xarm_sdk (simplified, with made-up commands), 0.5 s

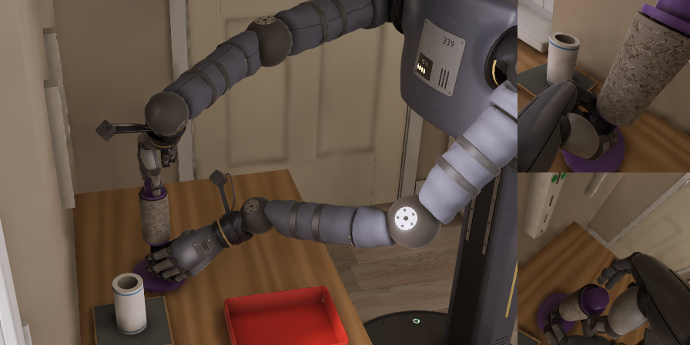R 659 -118 228, 0 0 -100, -15 -99 0, 45, tips 15 17 124, 24 77 125, 6 77 125, -10 40 66, -22 39 60. L 661 -122 54, 45 -70 -55, -85 -53 -1, 22, tips 16 -28 124, 21 -64 125, 4 -67 125, -13 -63 121, -27 -61 109. Base. Camera 1058 1142 1067, -37 -76 -53, -90 44 0
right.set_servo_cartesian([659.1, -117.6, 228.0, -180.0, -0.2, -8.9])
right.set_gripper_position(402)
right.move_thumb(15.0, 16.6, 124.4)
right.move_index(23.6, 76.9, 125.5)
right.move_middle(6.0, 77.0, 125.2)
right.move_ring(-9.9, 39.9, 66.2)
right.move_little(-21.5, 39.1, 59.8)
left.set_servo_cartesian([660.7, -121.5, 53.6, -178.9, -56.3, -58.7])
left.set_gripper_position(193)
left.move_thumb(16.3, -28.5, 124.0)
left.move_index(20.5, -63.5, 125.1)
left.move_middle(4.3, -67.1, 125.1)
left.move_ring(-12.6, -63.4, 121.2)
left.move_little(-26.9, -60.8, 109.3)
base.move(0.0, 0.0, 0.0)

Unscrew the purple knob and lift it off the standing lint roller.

right.set_servo_cartesian([660.1, -117.2, 222.1, -179.9, -0.1, -8.9])
right.set_gripper_position(403)
right.move_thumb(15.2, 17.2, 124.4)
right.move_middle(6.0, 77.1, 125.2)
right.move_ring(-10.0, 40.0, 66.4)
right.move_little(-20.8, 39.1, 59.8)
left.set_servo_cartesian([661.9, -119.3, 46.5, -179.9, -56.2, -57.5])
left.set_gripper_position(61)
left.move_thumb(18.6, -68.3, 104.0)
left.move_index(19.9, -42.4, 116.7)
left.move_middle(4.7, -53.3, 120.1)
left.move_ring(-12.1, -57.7, 120.1)
left.move_little(-27.9, -61.6, 109.5)
base.move(0.2, 0.0, 0.0)
